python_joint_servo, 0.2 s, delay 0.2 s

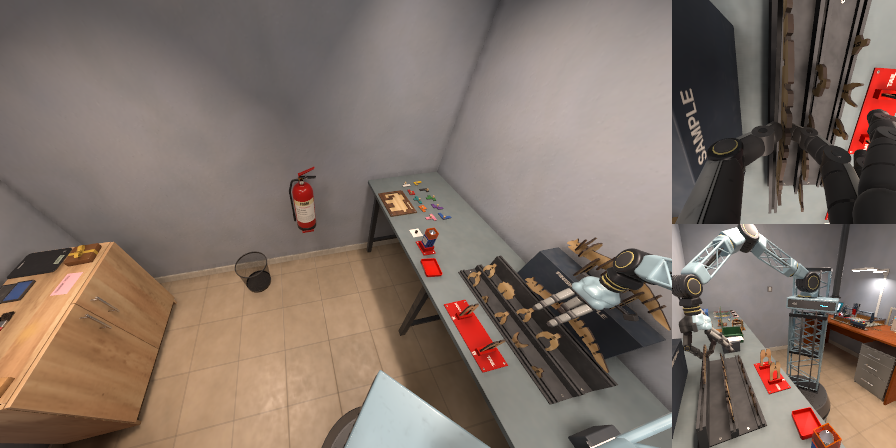R joints 42 60 36 79 -36 57 -134, 786 -272 157, -7 5 -100, -72 69 8, 0, tips 0 -12 175, 30 112 167, 0 10 178, -30 112 167. Torso joints 680. Base. Camera 8 247 979, 59 39 -71, 55 -83 0
arm.servo_j([0.732, 1.054, 0.626, 1.376, -0.625, 0.996, -2.346])
arm.gripper.move(0.000)
arm.move_thumb(0.000, -0.012, 0.175)
arm.move_index(0.030, 0.112, 0.167)
arm.move_middle(0.000, 0.010, 0.178)
arm.move_ring(-0.030, 0.112, 0.167)
torso.move(0.680)
base.move(0.000, 0.000, 0.000)

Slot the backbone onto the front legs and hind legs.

arm.servo_j([0.732, 0.940, 0.638, 1.600, -0.607, 0.905, -2.243])
arm.move_thumb(0.000, 0.012, 0.162)
arm.move_index(0.030, 0.099, 0.175)
arm.move_middle(0.000, -0.029, 0.154)
arm.move_ring(-0.030, 0.099, 0.175)
